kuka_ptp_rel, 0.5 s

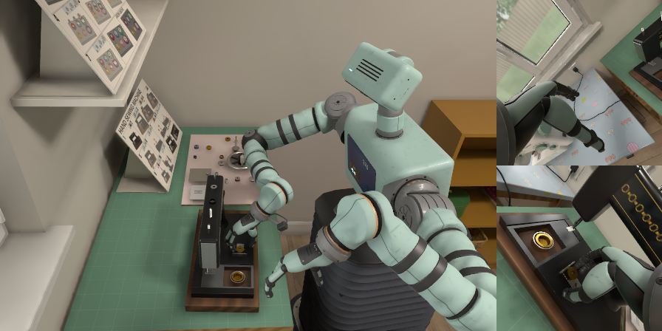R joints 70 29 -71 115 68 -120 131, 448 8 71, 0 0 -100, 100 3 0, 40, tips 13 13 105, 20 66 105, 6 66 105. L joints 15 93 31 125 122 -107 74, 414 364 342, 0 0 -100, -100 0 0, 81, tips 13 10 103, 18 -89 104, 3 -90 105. Torso joints 188. Base. Camera 604 809 966, -16 -79 -59, -98 18 3

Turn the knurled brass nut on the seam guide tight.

R: PTP_REL {A1 -1.32, A2 1.57, A3 -0.58, A4 3.59, A5 0.25, A6 -1.99, A7 2.32}
R: GRIP(39.9)
L: PTP_REL {A1 -0.05, A2 -0.02, A3 0.15, A4 0.08, A5 0.07, A6 -0.10, A7 0.09}
